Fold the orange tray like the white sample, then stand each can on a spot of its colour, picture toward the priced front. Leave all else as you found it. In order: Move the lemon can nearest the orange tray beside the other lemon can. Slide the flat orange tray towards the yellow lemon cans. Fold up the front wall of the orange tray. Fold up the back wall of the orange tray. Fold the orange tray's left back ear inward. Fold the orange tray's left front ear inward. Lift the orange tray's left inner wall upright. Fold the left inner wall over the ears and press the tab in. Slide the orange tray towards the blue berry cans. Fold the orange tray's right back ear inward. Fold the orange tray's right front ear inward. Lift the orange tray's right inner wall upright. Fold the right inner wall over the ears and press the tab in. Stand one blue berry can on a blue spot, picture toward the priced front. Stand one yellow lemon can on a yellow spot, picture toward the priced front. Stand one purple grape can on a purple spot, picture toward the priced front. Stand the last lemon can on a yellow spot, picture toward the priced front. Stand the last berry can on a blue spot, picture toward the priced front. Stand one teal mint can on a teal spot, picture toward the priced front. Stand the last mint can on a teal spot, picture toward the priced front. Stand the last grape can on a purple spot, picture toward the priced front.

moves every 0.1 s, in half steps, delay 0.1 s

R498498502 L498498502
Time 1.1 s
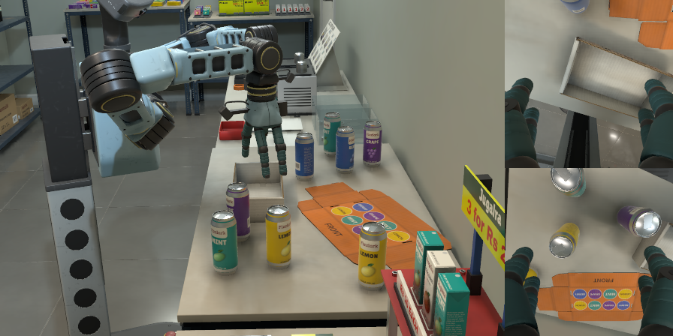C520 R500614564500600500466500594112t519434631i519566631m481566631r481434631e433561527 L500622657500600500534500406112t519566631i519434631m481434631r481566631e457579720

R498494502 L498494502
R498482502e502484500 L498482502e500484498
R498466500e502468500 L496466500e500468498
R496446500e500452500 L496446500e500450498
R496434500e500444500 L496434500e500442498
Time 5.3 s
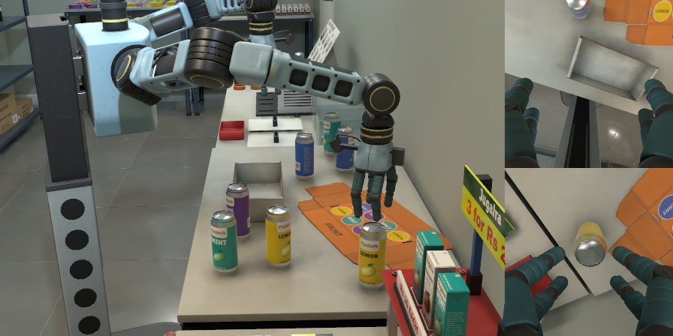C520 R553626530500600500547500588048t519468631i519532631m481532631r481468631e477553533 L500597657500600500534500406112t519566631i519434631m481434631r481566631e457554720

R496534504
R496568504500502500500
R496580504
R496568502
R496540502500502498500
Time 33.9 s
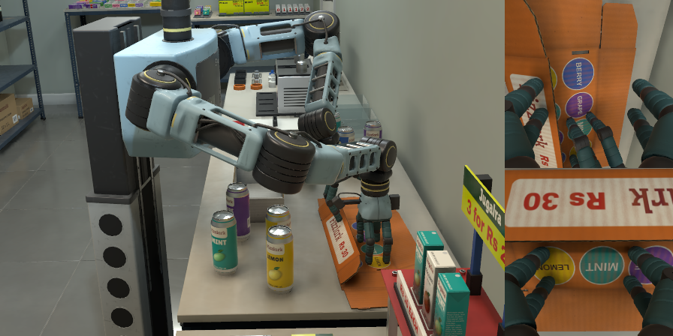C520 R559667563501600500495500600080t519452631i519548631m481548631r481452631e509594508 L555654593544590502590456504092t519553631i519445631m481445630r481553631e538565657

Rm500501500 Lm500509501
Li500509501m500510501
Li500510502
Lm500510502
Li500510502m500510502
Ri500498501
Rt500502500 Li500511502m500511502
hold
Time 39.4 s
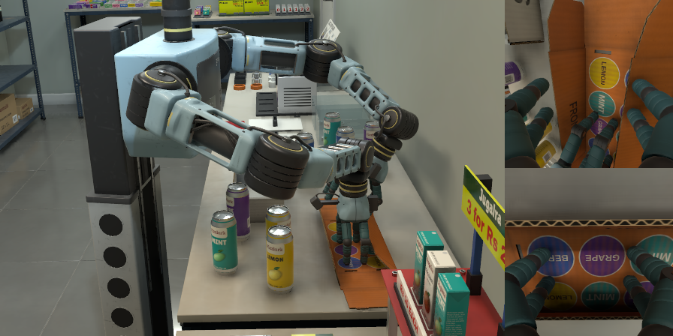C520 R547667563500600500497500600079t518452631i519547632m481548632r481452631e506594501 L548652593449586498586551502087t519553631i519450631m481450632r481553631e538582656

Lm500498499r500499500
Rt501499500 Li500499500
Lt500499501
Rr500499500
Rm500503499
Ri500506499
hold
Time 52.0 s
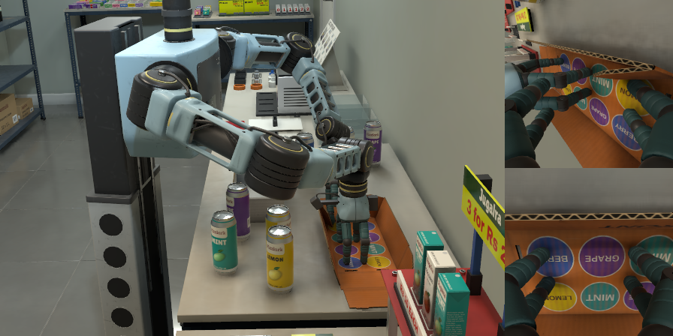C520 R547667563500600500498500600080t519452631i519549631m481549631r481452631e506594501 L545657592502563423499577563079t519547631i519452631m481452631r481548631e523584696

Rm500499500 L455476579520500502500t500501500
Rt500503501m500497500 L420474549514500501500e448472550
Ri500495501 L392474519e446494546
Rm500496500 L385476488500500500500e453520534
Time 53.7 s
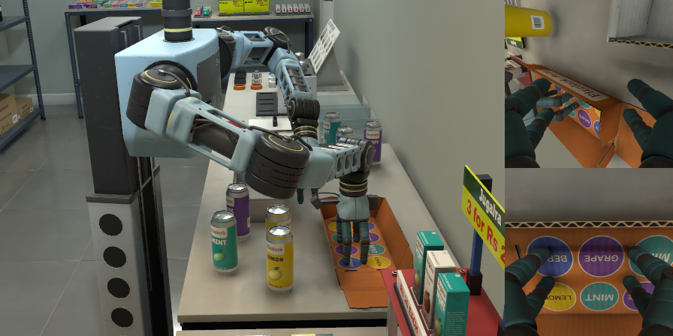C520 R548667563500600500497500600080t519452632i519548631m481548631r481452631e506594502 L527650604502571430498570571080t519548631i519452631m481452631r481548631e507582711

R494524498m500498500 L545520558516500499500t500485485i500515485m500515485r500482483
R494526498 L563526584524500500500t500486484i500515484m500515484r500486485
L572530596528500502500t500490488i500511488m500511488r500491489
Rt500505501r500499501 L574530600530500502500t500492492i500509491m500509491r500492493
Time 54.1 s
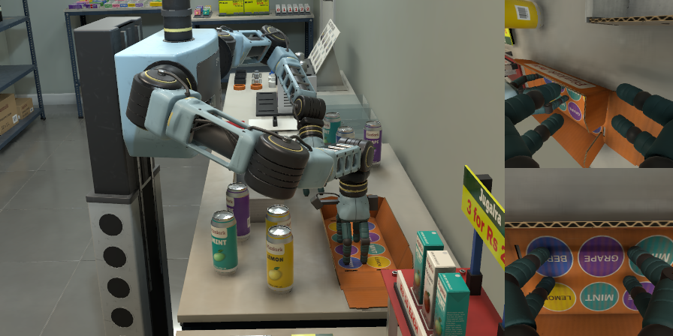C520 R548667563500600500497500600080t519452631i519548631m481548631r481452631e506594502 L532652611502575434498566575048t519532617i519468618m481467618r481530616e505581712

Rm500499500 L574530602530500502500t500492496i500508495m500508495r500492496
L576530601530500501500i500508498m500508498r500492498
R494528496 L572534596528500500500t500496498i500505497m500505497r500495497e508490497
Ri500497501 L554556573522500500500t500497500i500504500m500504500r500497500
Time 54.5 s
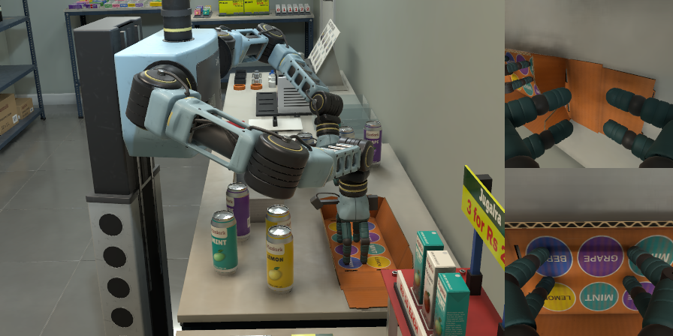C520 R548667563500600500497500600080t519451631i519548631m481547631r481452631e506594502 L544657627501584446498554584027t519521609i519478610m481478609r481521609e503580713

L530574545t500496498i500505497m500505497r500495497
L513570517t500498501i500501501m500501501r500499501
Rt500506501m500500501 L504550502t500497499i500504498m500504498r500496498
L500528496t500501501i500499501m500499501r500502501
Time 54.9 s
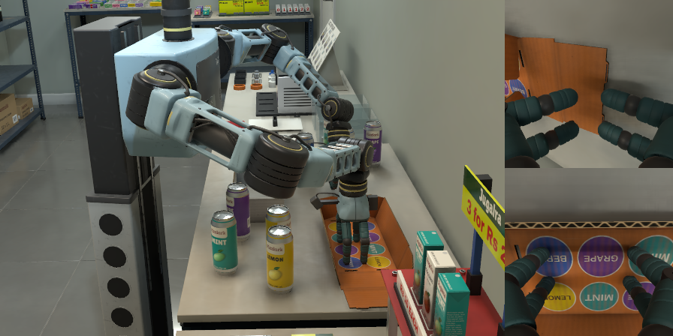C520 R548667563500600500497500600080t519451631i519548631m481547631r481452631e506594502 L550667636501589454498546589018t519517608i519483608m481483608r481517608e506581711

L501516492m500499501
L501510488t500501501
Rm500500499 L501506484r500501501
Rm500500499 L501502482
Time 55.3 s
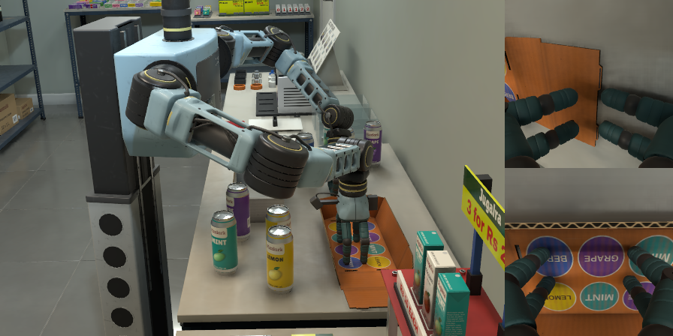C520 R547667563501600500497500600080t519452631i519548631m481548631r481453631e506594502 L550671636501589455498545589019t519518609i519483608m481483609r481518608e508582710

Rm500501500 L502500480
Rm500501500r500498500 L501492482
L501486484
L501478484
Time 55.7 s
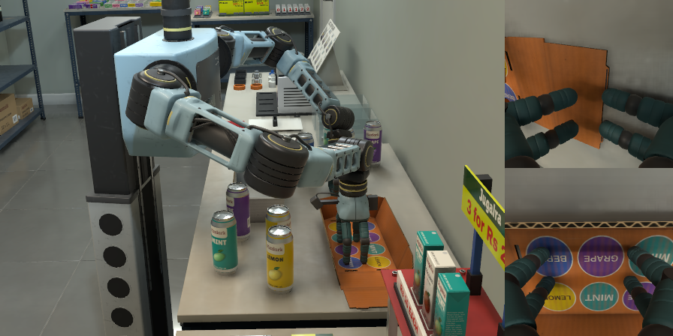C520 R547667563500600500497500600080t519451631i519548631m481548631r481452631e506594502 L550670634501589455498545589021t519520609i519482609m481482609r481518609e509582709

L501470484
L500466480t500497498m500501500
Rt500507500i500498501 L500464476t500495497i500503498m500503498r500496497
L501462470496498500500i500504498m500504498r500494497
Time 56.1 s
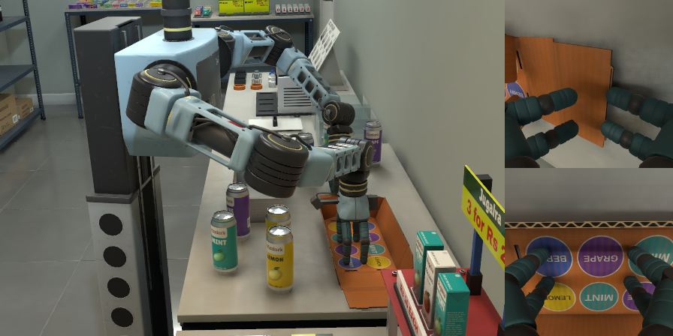C520 R547667563500600500497500600080t519451631i519548631m481548631r481452631e506594502 L550667633501589455498545589024t519523610i519482609m481482609r481520610e508581710

L501462466492498499500
Rt500506501i500498502m500500501 L502462458488498499500
L502466450486498501500
L503472444484498501500
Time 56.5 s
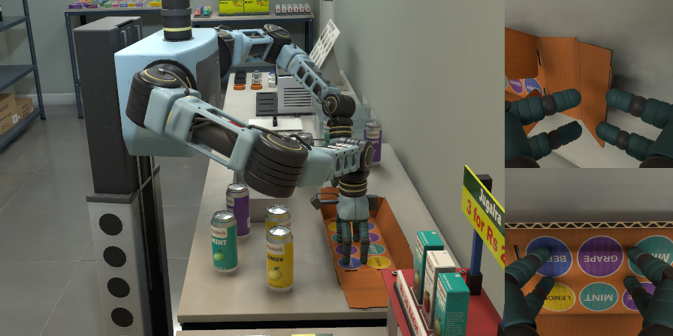C520 R547667563501600500497500600079t519452631i519547631m481548631r481452631e506594501 L550660630501588453498547588019t519521607i519486607m481486607r481514607e508580710

L503480442486498499500t500496499i500501499m500501499r500499499
Ri500499501 L502490456488498499500t500500502i500496502m500496502r500504502
Lt500502503
Rm500499500 L501504486t500503504
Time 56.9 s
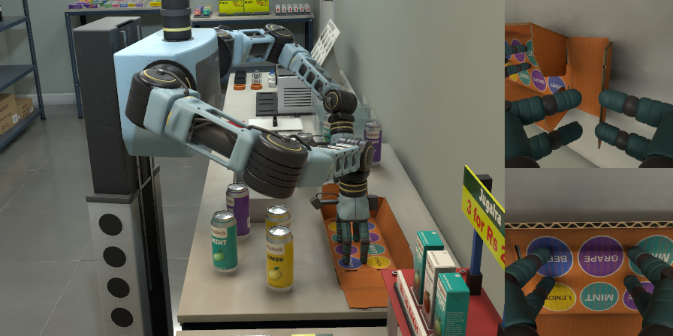C520 R547667563501600500498500600079t519453631i519548631m481549632r481452631e506594502 L551655623501585447498553585013t519515606i519486607m481486607r481514607e510580709

Rt500504501 Lt500504504
Lt500505505
Lt500506505
Rt500503501
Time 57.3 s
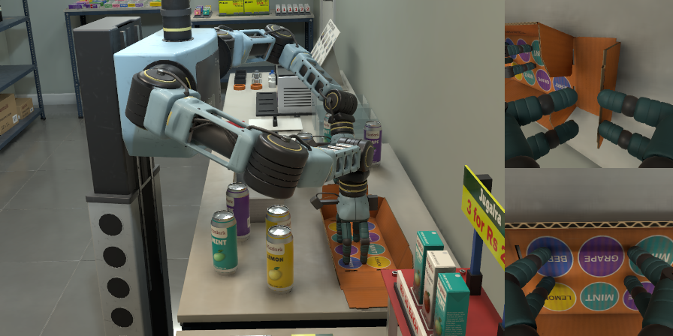C520 R547667563500600500498500600079t519453631i519548631m481549631r481452631e506594502 L551655622501584446497554584016t518515607i519482609m481482609r481518609e510580709

Rm500498500r500498500 Lt500507505
L500506494t500508506
L501504484496500500500
Rt500503501 L502502474492500499500t501508506
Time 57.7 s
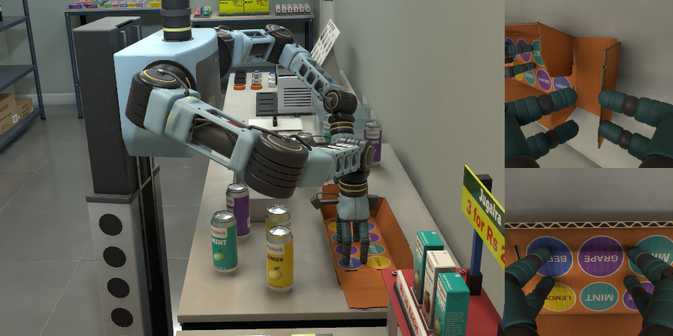C520 R547667563500600500498500600079t518453631i519548631m481548631r481452631e506594502 L551655622501584446497554584017t518516607i519482609m481482609r481518609e510580709

L503504466490500499500t501508506
Rm500498500 L503508468
L502524478500500498500t498509506
Rt500502501 L501538492508500499500
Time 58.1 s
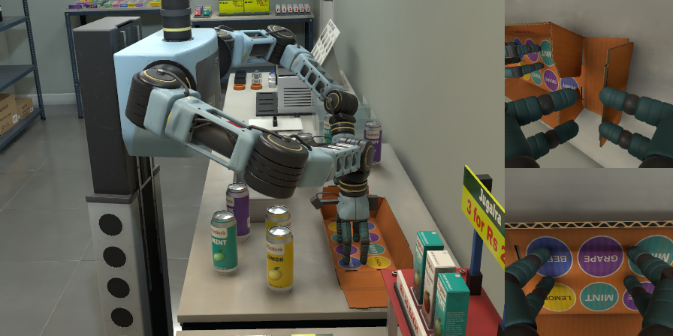C520 R547667563500600500498500600079t518453631i519548631m481548631r481452631e506594502 L551654618501582443497557582018t520516608i519482609m481482609r481518609e511580708

L500556506516500499500t499510506
L499568514522500500500t498513508e524508480
Ri500499501 L501564512520500498500t499505502e524504480
Rm500499500 L499554508516500497500t500496497
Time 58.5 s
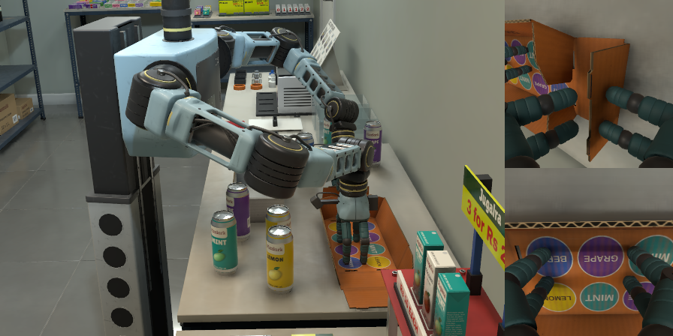C520 R547667563500600500498500600079t518453631i519548631m481547631r481451631e506594502 L551661618501585448497552585026t519524614i519482609m481482609r481518609e514582705

Rt501502501 L500540500510500499500t500493495
Rm500500499 L500522494
Rt501501501i500500501 L501500490t500497498
Rm500501500r500501500 L501484488502500500500
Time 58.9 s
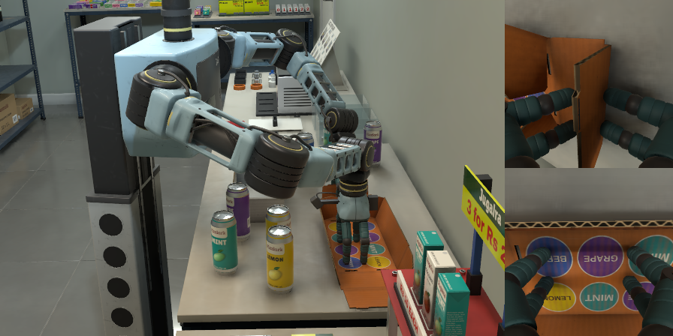C520 R547667563500600500498500600079t518453631i519547631m481547631r481451631e506594502 L551668619501589454497546589021t519519610i519482609m481482609r481518609e517583703

Ri500500501 L501472484
Rt501501500i500501500 L501466482502500500500t500498499
L502460478506500500500r500499501
L500458472512500501500
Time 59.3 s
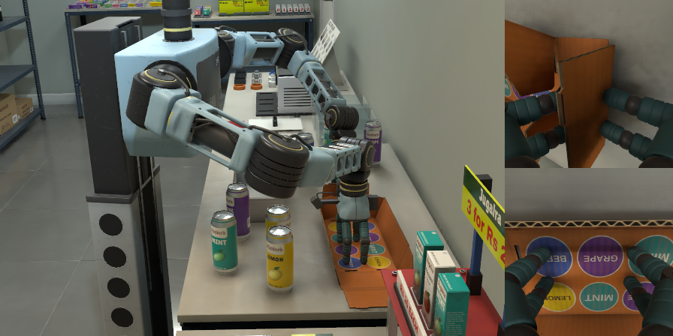C520 R547667563500600500498500600079t519453631i519547631m481548631r481451631e506594502 L551665618501589455497545589021t518519609i519482609m481482609r481519609e518582702

Rr500501500 L501458464522500502500
L502460458528500500500t500498499
Ri500501501m500500501r500502500 L502462452528500500500
Rt500500501 L502468448528500500500
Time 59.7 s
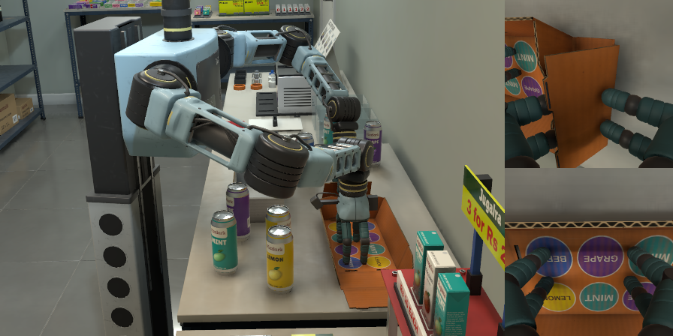C520 R547667563500600500498500600079t519453631i519548631m481548631r481451631e506594502 L551659614501593463497537593020t518518609i519482609m481482609r481519610e521579699

L503474444528500500500t500498500
L502482446528502502500r500498499
L502490458522500502500
Ri500502501r500499500 Lr500498500
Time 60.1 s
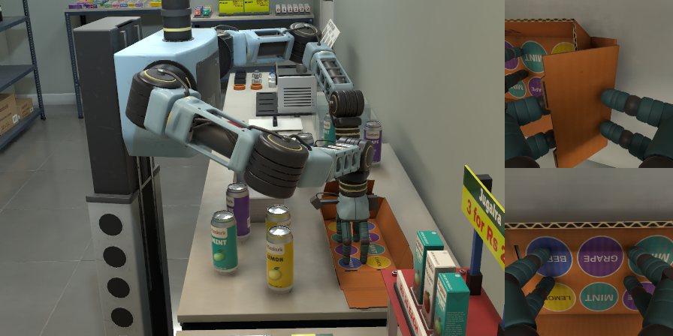C520 R547667563500600500498500600079t518452631i519547631m481548631r481452631e506594502 L551654608501597478497522597019t518517608i519482609m481482609r481518609e529576688

Lt500500501
Rt501499501
L500502496t500501502
Rm500499500
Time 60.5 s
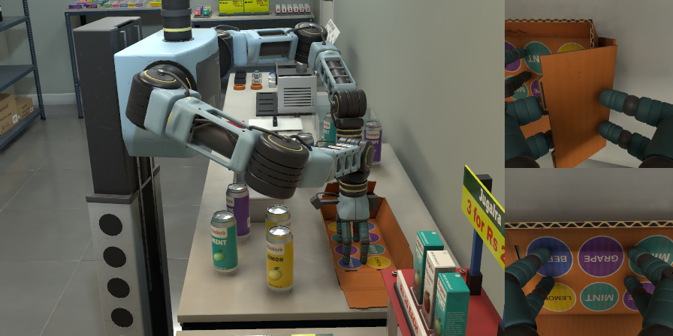C520 R547667563500600500498500600079t518453631i519548631m481548631r481452631e506594502 L551653605500599483497517599018t518516608i519482609m481482609r481517609e532575684

L500500504496500500500
L499494538488500499500t501502502i500500501e469496554
R494526496 L498480572476500500500e435492601
R494522498t501498500 L497452588462500499500r500501500
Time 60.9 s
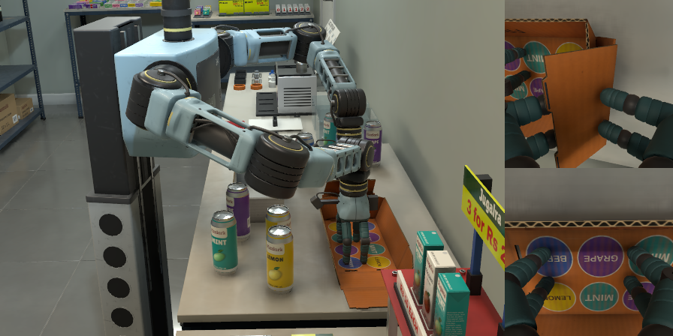C520 R547667563500600500498500600079t519453631i519548631m481548631r481452631e506594502 L551653607501598480497520598020t519518610i519482609m481482609r481517609e531575685

R494510498 L495430586452500498500i500500499
R494484498 L495432582444500497500t499500499i500500499
R494462496i500503500 L496450576444500497500
R496456498i500502500 L495470558458500498500
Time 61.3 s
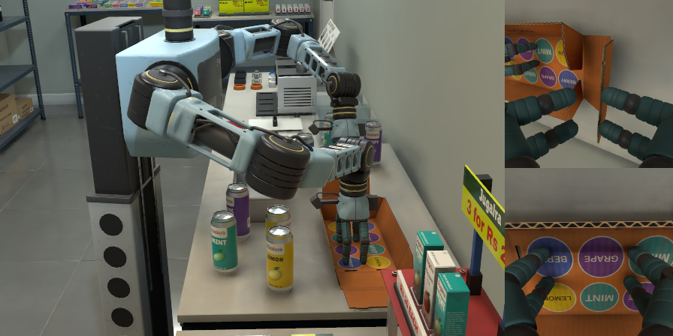C520 R547666563500600500498500600081t519451631i519549632m481548631r481452631e506594501 L551644620501590457497543590020t519518610i519482609m481482609r481518609e515574705

Rt499500500i500499500
Rt499501500
hold
hold
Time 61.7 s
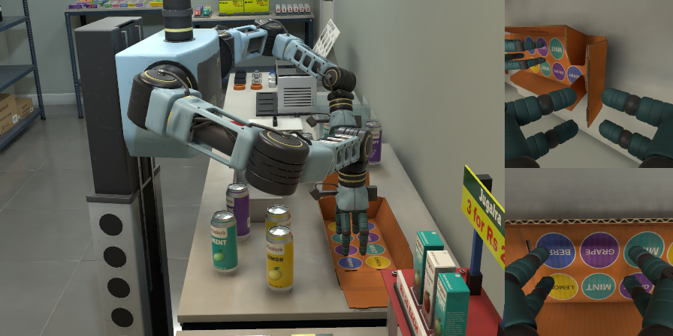C520 R547661563501600500498500600081t519451631i519549632m481548631r481452631e506591500 L551641626502583444497556583020t518518609i519482609m481482609r481518609e503576714

hold
hold
hold
L496500500
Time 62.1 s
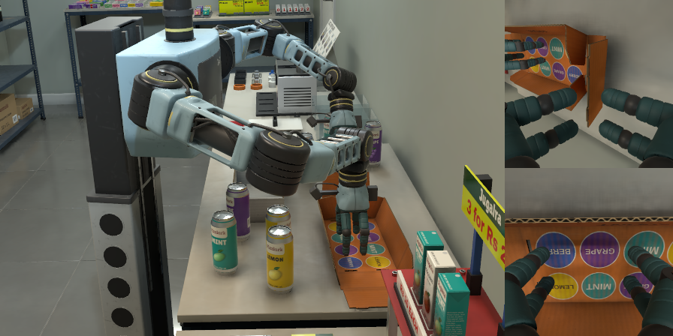C520 R547661563500600500498500600081t519452631i519549632m481548631r481452631e506591500 L551641626502583444497556583020t518518609i519482609m481482609r481518609e503576714

L496500500
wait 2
R498494498t500498500i500501500m500502500r500498500 L496504502498500500500
R509458485t500486500i500513500m500514500r500486500 L495526514482502499500
R523420470500492500500t500477496i500525495m500526495r500475495 L496556526466502499500
R527414466500460500500t500467487i500535487m500535487r500466487 L497586518464500499500
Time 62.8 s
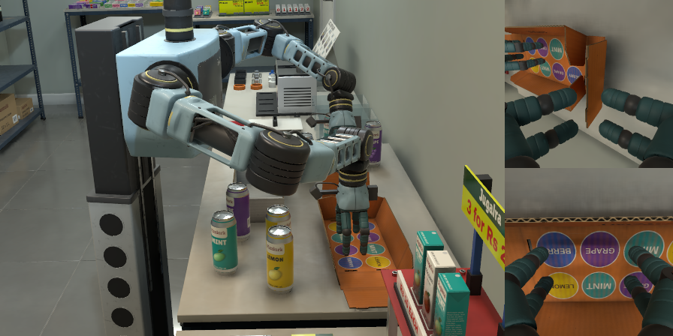C520 R547660563500600500498500600088t519447632i519552632m481551631r481448631e506591500 L550642626501582443498557582020t518518609i519482609m481482609r481518609e502576714

R526432472500420500500t500467482i500535481m500535482r500466482 L500600502472498498500
R522460480500386500500i500524485 L501582492
R518478481500368500500
R511492487500362500500
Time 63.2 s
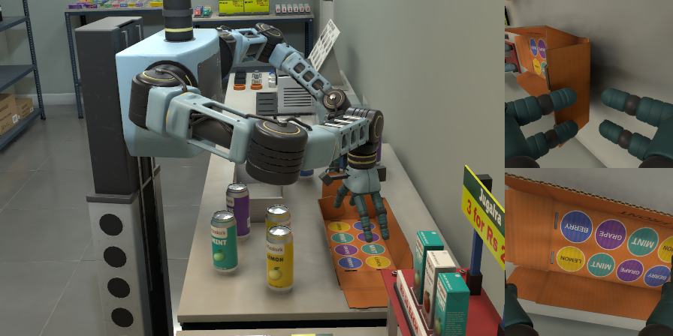C520 R551649558500600500467500594112t519408615i519590617m481590617r481411617e505585497 L550655628501571430498570571020t518518609i519482609m481482609r481518609e501580714

R507502491498360500500
R502512494498358498500
R500522496498364498500e504496504
R500536498500392500500 L498500498
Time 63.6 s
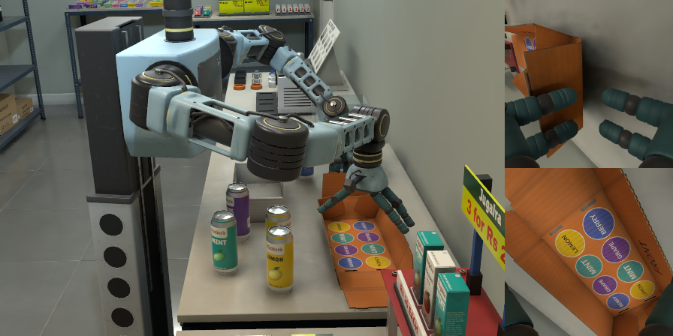C520 R553648557500600500412500547112t519405613i519595613m481595613r481408615e506584497 L550657627502571429498571571020t518518609i519482609m481482609r481518609e502581714

R498546498500428500500
R498546500500462500500
R498540500
R498532500
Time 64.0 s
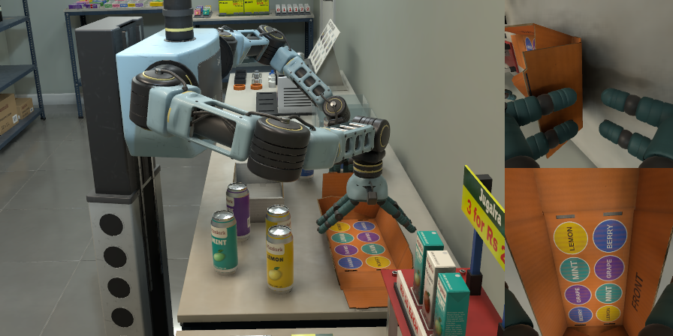C520 R554654557500600500400500500112t519405613i519595613m481595613r481408615e506585498 L550658627502571429498571571020t518518609i519482609m481482609r481518609e502581713

R498528500
R498518498
hold
Rr500498498
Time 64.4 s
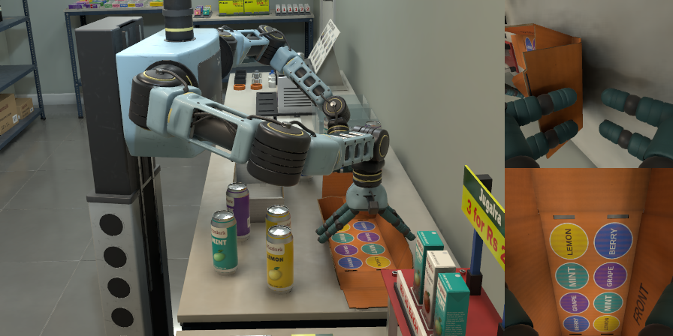C520 R554659557500600500400500498112t519406613i519595612m481595612r481408614e506587499 L550657627502571429498571571020t518518609i519482609m481482609r481518609e502581713

Rm500499501r500497498
Ri500498501m500498501
hold
hold
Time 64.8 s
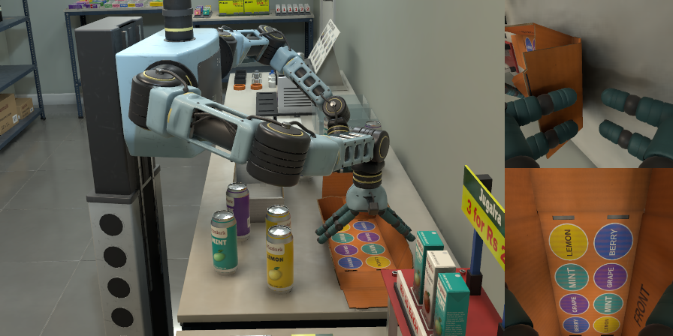C520 R554659557500600500400500498112t519405613i519596612m481596612r481405612e506587499 L550657627502571429498571571020t518518609i519482609m481482609r481518609e502581713

Ri500499500m500499500r500501501
L500498498
Ri500502498m500502498
Ri500504496m500504496
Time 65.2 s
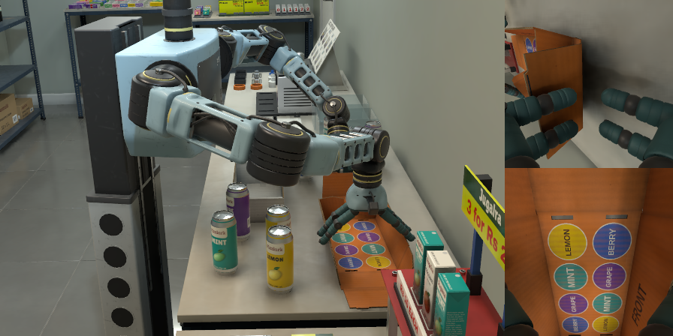C520 R553659557499600500400499498112t519405613i519591616m481591616r481405612e506587499 L550657627502571429498571571020t518518609i519482609m481482609r481518609e502581713

Rt500501500i500505495
Ri500505495m500505495
Ri500506495
Ri500506494m500506494
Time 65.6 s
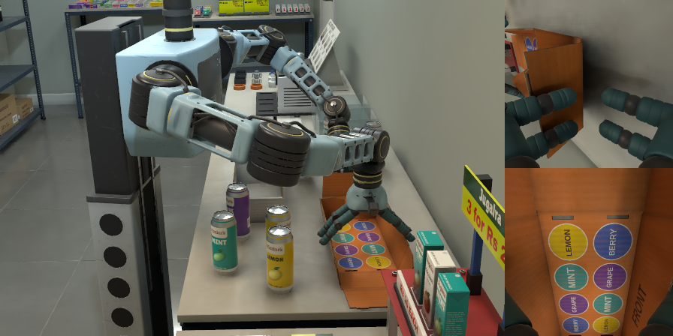C520 R554659557500600500400500498112t519407614i519591615m481591615r481405613e506587499 L551657627502571429498571571020t518518609i519482609m481482609r481518609e502581713

Rt500497497i500503497m500506494
R496502500t500500499i500486509m500501499r500513508 L499502486
R492504497t500504503i500492507m500493505r500506505 L503506466
Rt500504503m500492506 L502506446
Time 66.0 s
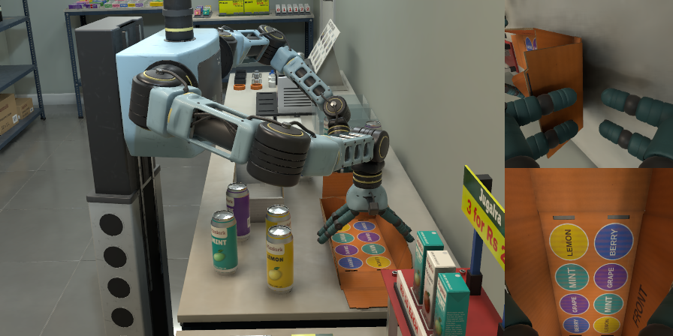C520 R554659557501600500400501498112t519409616i519593614m481592614r481408615e506587499 L551657627502571429498571571020t518518609i519482609m481482609r481518609e503581713

R494506498t500504503i500498501m500491506r500503502 L499498436
Rt500506504i500497502m500493505r500504503 L492484429
L484474422
L479472416e547486468
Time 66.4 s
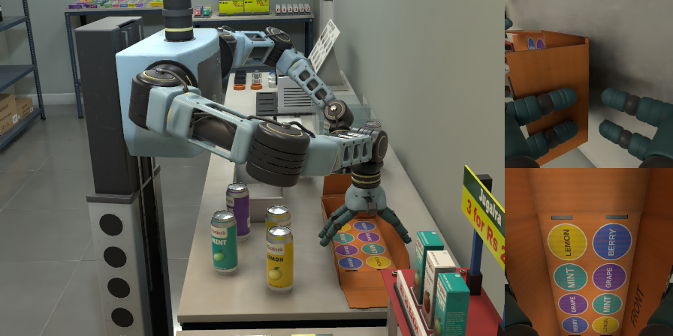C520 R553659557501600500400501498112t519413618i519588618m481587618r481412618e506587499 L551658618502571429498571571020t518518609i519482609m481482609r481518609e508582710

R496506498m500495504 L477478410i500500501
L477488420506502500500
L481496444516502501500
L485502467526500500500m500499501
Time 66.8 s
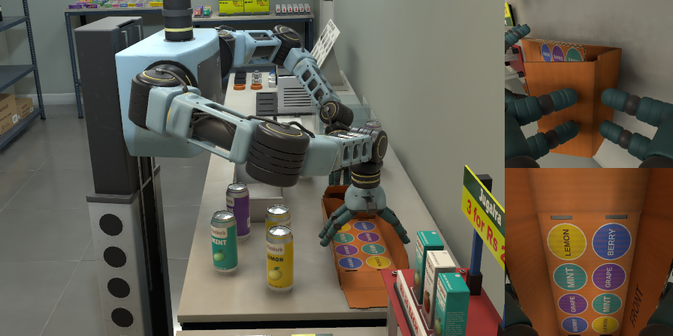C520 R553659557501600500400501498112t519414619i519587618m481586619r481413618e506587498 L548654606502571430498570571020t518518609i519482609m481482609r481518609e515580705

Rm500494504 L489504483532500501500
L493504489528498500500
L497502494520500500500
Ri500497503r500501501
